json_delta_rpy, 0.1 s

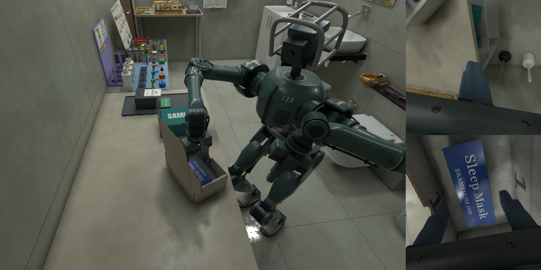R 505 5 882, 0 1 -100, 100 0 0, 72. L 392 262 979, 34 -13 -93, -63 70 -33, 0. Base. Camera 822 517 1525, -43 -63 -65, -84 54 2

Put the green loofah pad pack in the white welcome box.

{"right": {"position": {"x": -1.3, "y": -7.6, "z": 9.1}, "rotation": {"roll": 0.1, "pitch": -0.1, "yaw": 1.0}, "grip": 1.00}, "left": {"grip": 0.04}}
